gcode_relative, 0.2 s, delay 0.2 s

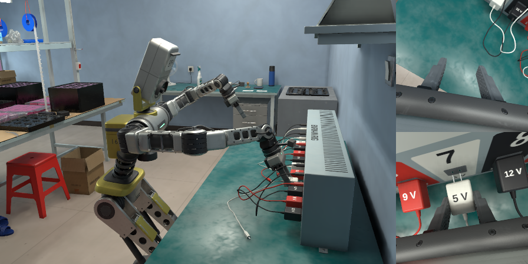R 650 -171 69, 49 -7 -87, -14 -99 0, 39. L 450 352 206, 54 11 -84, 20 -98 0, 54. Base. Camera 529 -1414 605, -17 95 -27, 98 17 -3

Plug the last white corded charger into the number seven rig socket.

T1 G91 G1 X8.5 Y-1.4 Z0.3 A0.0 B0.0 C0.0 S29.1
